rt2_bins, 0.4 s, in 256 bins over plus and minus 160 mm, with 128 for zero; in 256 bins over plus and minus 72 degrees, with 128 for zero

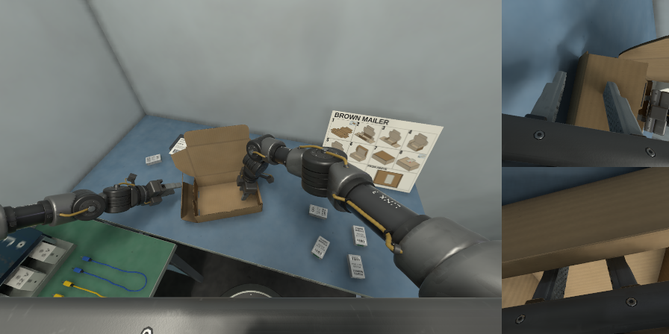R 551 36 17, -4 25 -97, -98 -19 0, 40. L 530 312 87, 57 -53 -62, 13 -69 71, 45. Base. Head 0 52. Camera 121 0 751, 62 0 -79, 0 -100 0

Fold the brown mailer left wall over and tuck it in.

0 128 128 128 128 128 128 162 133 105 135 128 128 128 151 128 128 128 128 128
